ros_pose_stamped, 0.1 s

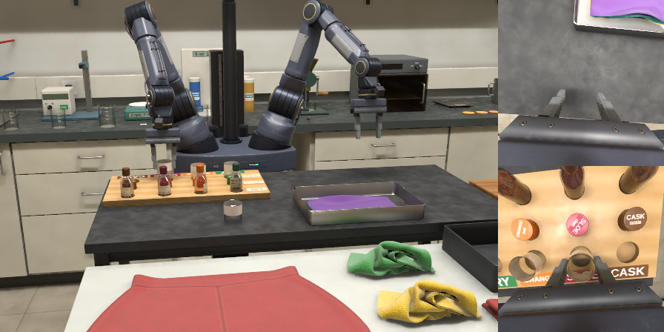R 324 -259 74, 14 0 -99, -1 -100 0, 50. L 355 421 157, 17 0 -99, -1 -100 0, 59. Base. Camera 2005 -223 550, -95 14 -28, 15 99 -1
right_pose: {position: {x: 0.3237, y: -0.2593, z: 0.0745}, orientation: {x: 0.998, y: -0.006, z: 0.069, w: 0.001}}
right_gripper: {position: 0.0496}
left_pose: {position: {x: 0.3554, y: 0.4215, z: 0.1565}, orientation: {x: 0.996, y: -0.007, z: 0.086, w: 0.000}}
left_gripper: {position: 0.0595}
base: {forward: 0.0000, left: 0.0000, turn_left: 0.000}

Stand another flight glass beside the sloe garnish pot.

right_pose: {position: {x: 0.3237, y: -0.2588, z: 0.0692}, orientation: {x: 0.998, y: -0.006, z: 0.069, w: 0.001}}
right_gripper: {position: 0.0468}
left_pose: {position: {x: 0.3555, y: 0.4215, z: 0.1565}, orientation: {x: 0.996, y: -0.007, z: 0.086, w: 0.000}}
